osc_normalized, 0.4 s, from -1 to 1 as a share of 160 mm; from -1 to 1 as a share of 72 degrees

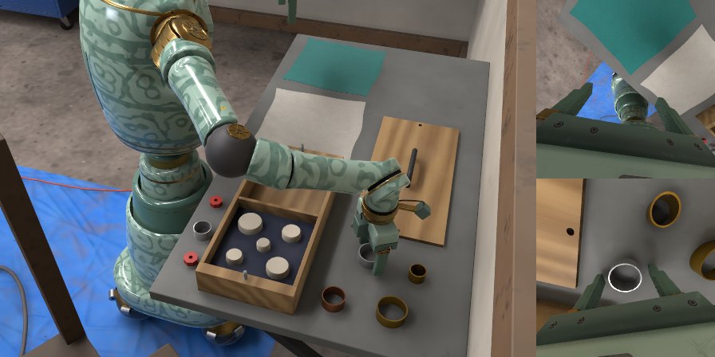R 395 -588 20, -1 0 -100, 0 -100 0, 76. L 383 153 209, 0 -1 -100, 1 -100 1, 110. Base. Camera 40 -1301 952, 14 72 -68, 98 -20 -1

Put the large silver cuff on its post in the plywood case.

[0.000, -0.001, 0.000, 0.000, 0.000, 0.000, 0.22, 0.000, 0.000, 0.000, 0.000, 0.000, 0.000, -1.00, 0.000, 0.000, 0.000]
